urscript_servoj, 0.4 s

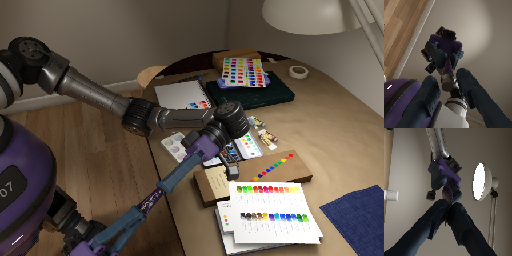R joints 28 15 -38 100 -67 28 -160, 509 58 231, 30 91 27, -4 -27 96, 2. L joints 51 20 -16 71 111 -103 -120, 534 135 251, -30 -93 -21, 49 -34 80, 23. Torso joints 160. Camera 734 -160 726, -33 66 -67, 90 44 0
servoj([0.4950, 0.2574, -0.6645, 1.7367, -1.1728, 0.4907, -2.7960]) # right
rq_move(250) # right
servoj([0.8907, 0.3457, -0.2874, 1.2395, 1.9420, -1.7982, -2.0950]) # left
rq_move(196) # left
set_torso([0.160])

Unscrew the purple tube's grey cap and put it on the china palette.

rq_move(255) # right
servoj([0.8909, 0.3460, -0.2877, 1.2392, 1.9424, -1.7981, -2.0959]) # left
rq_move(232) # left
